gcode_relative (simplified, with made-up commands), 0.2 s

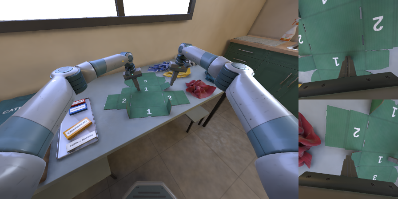R 807 -177 52, -2 20 -98, -9 98 20, 0. L 783 85 15, 2 -24 -97, -10 97 -24, 0. Base. Head 0 43. Camera 136 -1 505, 73 0 -68, 0 -100 0

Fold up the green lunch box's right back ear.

T1 G91 G1 X-1.7 Y14.7 Z8.1 A5.5 B0.2 C-0.1 S3.6
T2 G91 G1 X0.0 Y0.0 Z0.0 A0.0 B0.0 C0.0 S4.9
